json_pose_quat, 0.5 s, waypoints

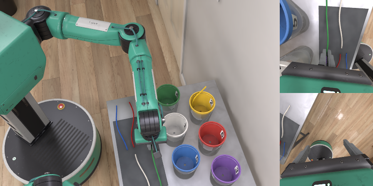R 644 -257 994, 0 0 -100, 0 -100 0, 110. L 711 95 871, 0 0 -100, -79 -61 0, 4. Camera 1005 -273 1996, -35 41 -84, 83 56 -7
{"right": {"position": [0.644, -0.257, 0.994], "rotation": [0.000, -1.000, 0.000, 0.001], "gripper": 0.110}, "left": {"position": [0.711, 0.095, 0.871], "rotation": [0.002, 0.897, -0.442, -0.001], "gripper": 0.004}}

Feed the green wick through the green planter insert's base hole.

{"right": {"position": [0.643, -0.257, 0.994], "rotation": [0.000, -1.000, 0.000, 0.000]}, "left": {"position": [0.696, 0.110, 0.985], "rotation": [0.003, 0.897, -0.442, -0.004], "gripper": 0.000}}
